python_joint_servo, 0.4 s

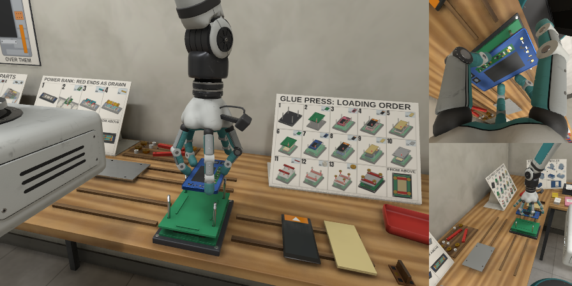R joints 30 17 135 -1 28 -120, 377 -185 144, 0 -1 -100, 0 100 -1, 63, tips 0 -40 146, 89 -29 145, 22 33 146, -22 33 146, -100 -33 140. Torso joints 737. Base. Camera -93 -298 361, 93 19 -32, 22 -98 4
arm.servo_j([0.528, 0.288, 2.353, -0.009, 0.496, -2.092])
arm.gripper.move(0.063)
arm.move_thumb(0.000, -0.040, 0.146)
arm.move_index(0.089, -0.029, 0.145)
arm.move_middle(0.022, 0.033, 0.146)
arm.move_ring(-0.022, 0.033, 0.146)
arm.move_little(-0.100, -0.033, 0.140)
torso.move(0.737)
base.move(0.000, 0.000, 0.000)

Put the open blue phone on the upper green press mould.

arm.servo_j([0.484, 0.441, 2.361, 0.010, 0.339, -2.058])
arm.gripper.move(0.049)
arm.move_thumb(0.000, -0.030, 0.143)
arm.move_middle(0.019, 0.026, 0.144)
arm.move_ring(-0.020, 0.027, 0.144)
arm.move_little(-0.100, -0.032, 0.140)
